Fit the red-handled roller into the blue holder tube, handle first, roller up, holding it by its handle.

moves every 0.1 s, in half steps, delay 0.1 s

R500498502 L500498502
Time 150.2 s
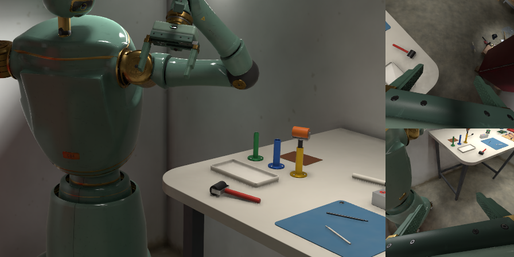C516 R371588660581558505522477405110e299603704 L486574638476579444405492530110e540584697

L501502496498494502500
L504510488494486503500
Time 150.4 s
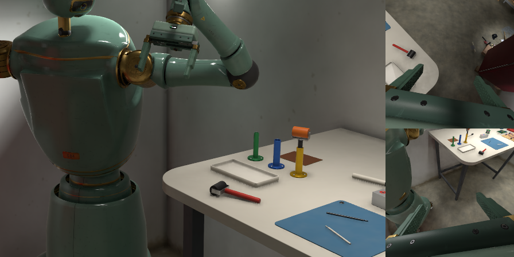C516 R371588660581558505522477405110e299603704 L486574638476579443405492529110e540584697

L509518481490478503500
L514524474487472504500
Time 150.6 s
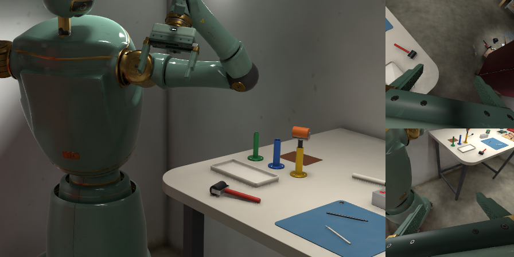C516 R371588660581558505522477405110e299603704 L487576635481576438402492520110e540587696

L518530470489466505500
L524534471489464505500
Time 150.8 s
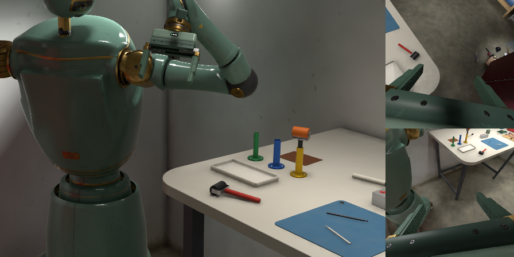C516 R371588660581558505522477405110e299603704 L489580632488573433401490507110e539591694

L532538470492464503500
L538542469492464503500e497538506
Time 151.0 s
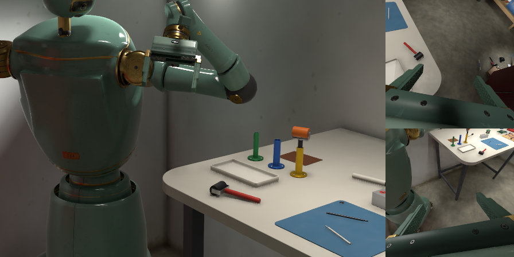C516 R371588660581558505522477405110e299603704 L493584629495571430401489495110e538596694

L547546468496462503500e502528514
L552548468498462502486e505518521
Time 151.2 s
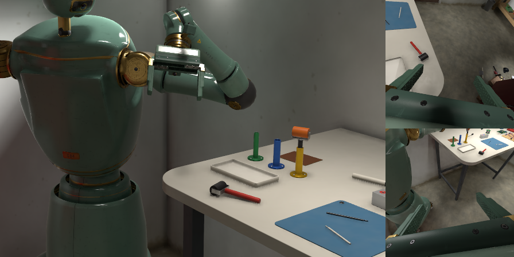C516 R371588660581558505522477405110e299603704 L498589625504570429403487482110e538599695

L559552467500462500500e507508523
L563554468502462500484e509500523
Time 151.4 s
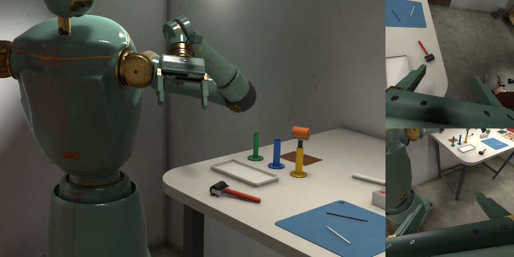C516 R371587660581558505522477405110e299603705 L504595622514570430406487469083e539600698

L565556466504462499500e511482522
R500500500 L563558462506464497486e510464513
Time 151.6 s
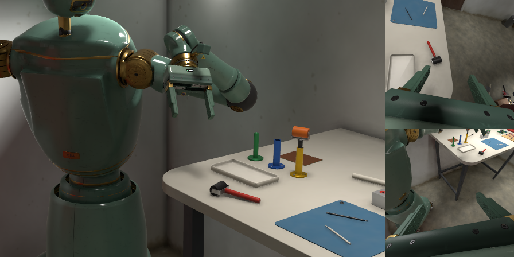C516 R371588660581558505522477405110e299603705 L510601618523571434411488456069e540599700

L559558461506464497500e508452503
L556558459508464497486e500448484
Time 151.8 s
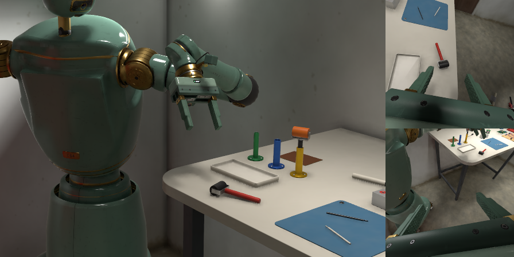C516 R371588660581558505522477405110e299603705 L515606615530572438415490448068e541594700

L548556456509464495500
L540554453509464495486
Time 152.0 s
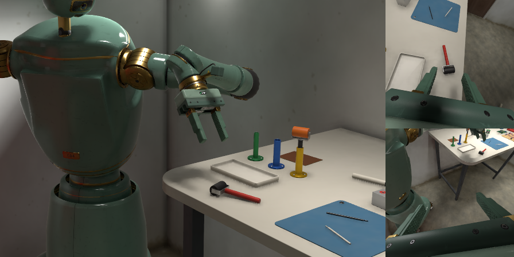C516 R371588660581558505522477405110e299603704 L521613609541574446425494434041e540589698

L530550452509464495500
L520546452508466497500
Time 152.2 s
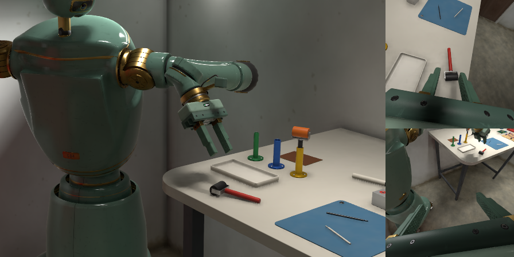C516 R371588660581558505522477405110e299603704 L525619604548575455434497425040e538582692

L512538457506472499500e462452435
L504528466504478499500
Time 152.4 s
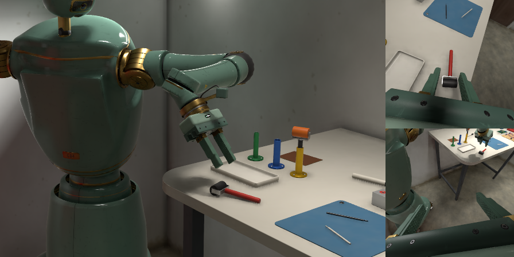C516 R371588660581558505522477405110e299603704 L526623599553575461442499419040e533576685

L501518480502486500500
hold
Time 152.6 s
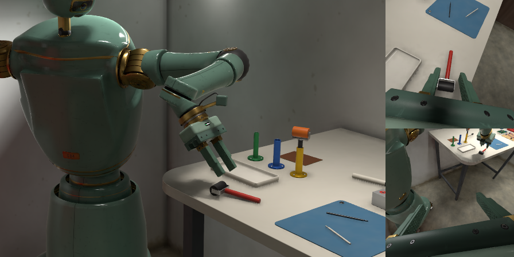C516 R371588660581558505522477405110e299603704 L526624598555575464445500417040e531574681

hold
hold
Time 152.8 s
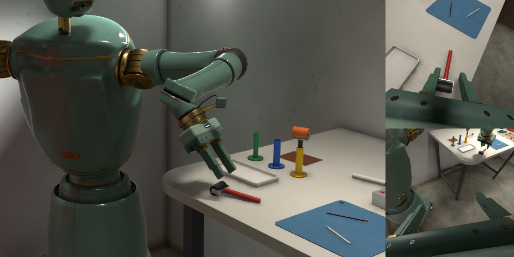C516 R371588660581558505522477405110e299603704 L526624598555576464445500416040e530574681

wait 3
L502496502
hold
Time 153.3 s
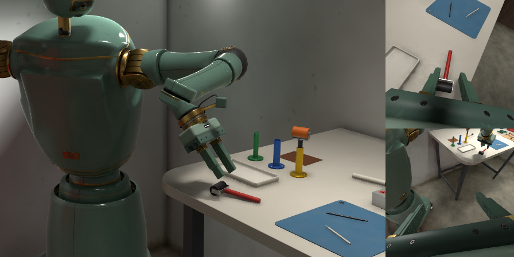C516 R371588660581558505522477405110e299603704 L526624598554576464445500416040e530574681

hold
L502504500
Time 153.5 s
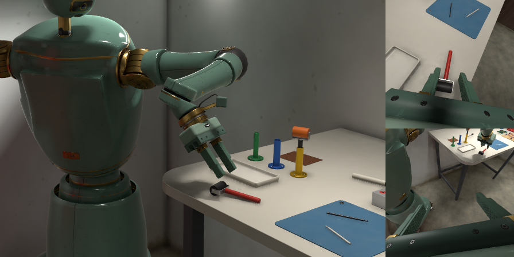C516 R371588660581558505522477405110e299603704 L526624598554576464445500416040e531574681

L510526499500500498500
L519546496500498498492
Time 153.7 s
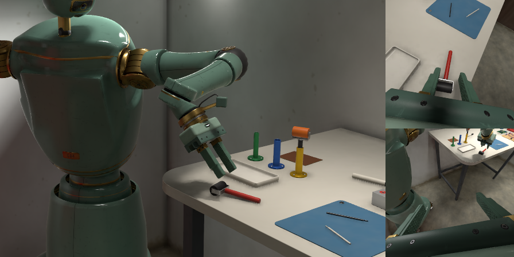C516 R371588660581558505522477405110e299603704 L526625597555576464445500417040e530575681

L517548496
L508534497500500500496
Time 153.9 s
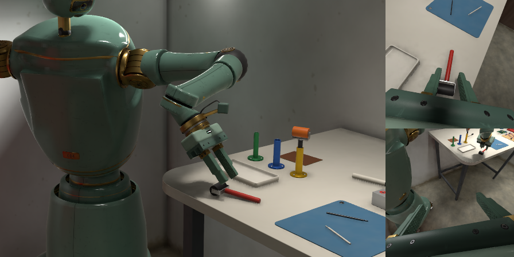C516 R371588660581558505522477405110e299603704 L529632597556575465446500416032e530576680

L504520501
L502510500
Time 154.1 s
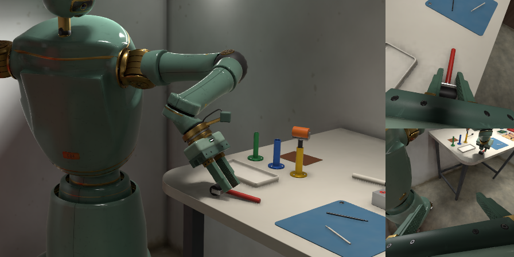C516 R371588660581558505522477405110e299603704 L529634597556575465446500416028e530576680

L500506502
hold
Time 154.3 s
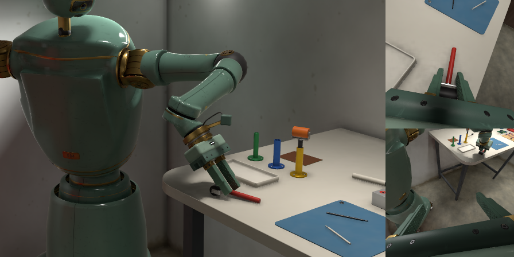C516 R371588660581558505522477405110e299603704 L529635597555575464446500416028e530577680

hold
L500498500500500500472
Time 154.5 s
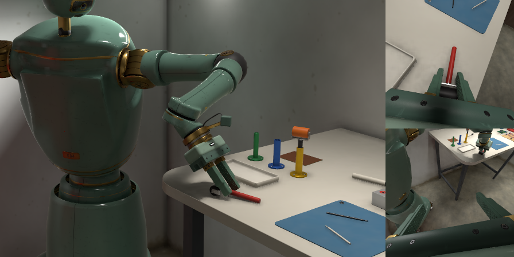C516 R371588660581558505522477405110e299603704 L529635597555575464446500416028e530577680

hold
hold
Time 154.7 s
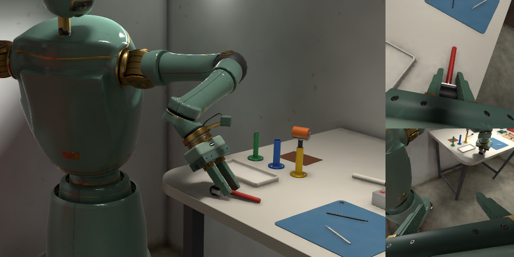C516 R371588660581558505522477405110e299603704 L529635597555575464446500416011e530577679

hold
hold
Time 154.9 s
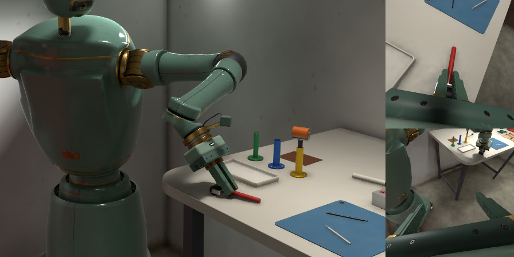C516 R371588660581558505522477405110e299603704 L529635597555575464446500416011e530577679

hold
L500480502
L502460502
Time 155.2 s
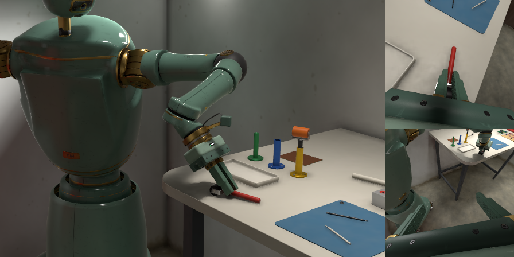C516 R371588660581558505522477405110e299603704 L529634597555575464445500416011e530576680

L505440509495492509500
L506436513490484515500
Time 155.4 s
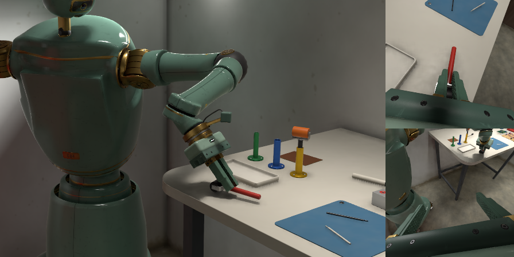C516 R371588660581558505522477405110e299603704 L529630597555575464446500416011e531575681

L505454511490486513500
hold
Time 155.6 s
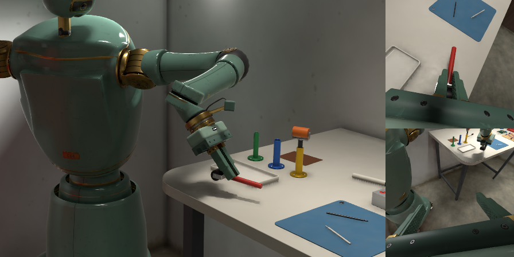C516 R371588660581558505522477405110e299603704 L530623598552578464452492413011e532575683

hold
hold
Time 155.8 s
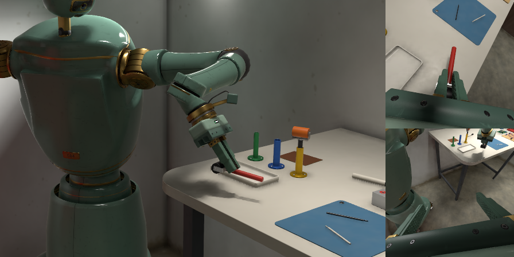C516 R371588660581558505522477405110e299603704 L530622598552578464453492412011e532575683

L499496506493494507500
L499494508484486516500
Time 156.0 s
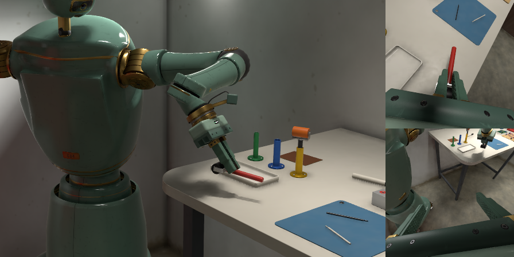C516 R371588660581558505522477405110e299603704 L530622598552578464453491412011e533575684

L501494510479482521500
L501494510479480525500
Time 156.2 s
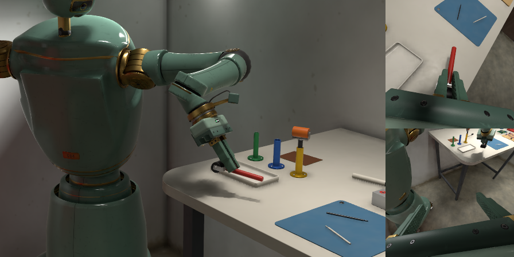C516 R371588660581558505522477405110e299603704 L530622599549579462459482410011e534577686

L500492512479480525500
L500490512479480525500
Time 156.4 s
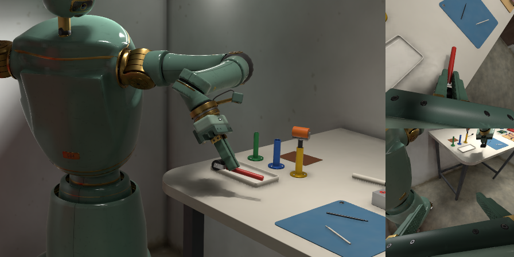C516 R371588660581558505522477405110e299603704 L530621600543580459470469410011e536580689

L500490514478478527500
L500490514478478527500
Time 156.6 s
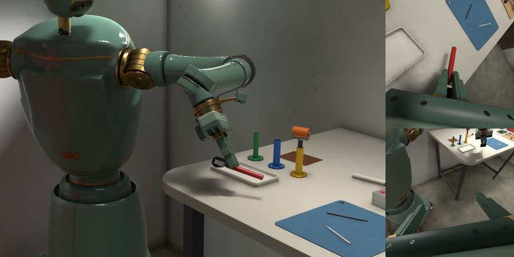C516 R371588660581558505522477405110e299603704 L530620602539581456481460410011e538583692

L502488514480478528500
L502488514480480528500
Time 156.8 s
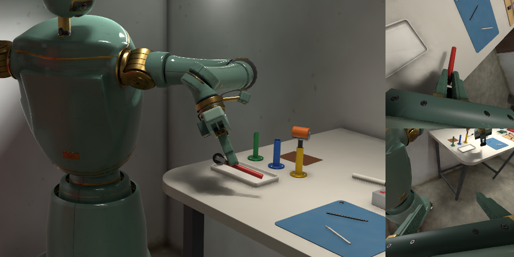C516 R371588660581558505522477405110e299603704 L530619603534581452492452413011e539586695

L504488517480480528500
L504486519480480528500
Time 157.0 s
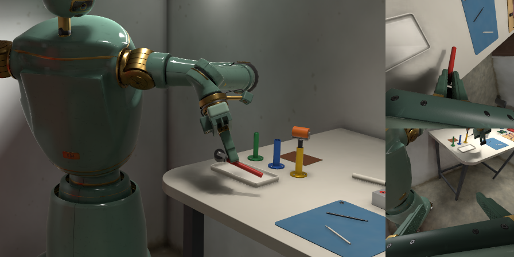C516 R371588660581558505522477405110e299603704 L530618605530581449503446416011e540589698

L504484519482478528500
L504482519482478530500
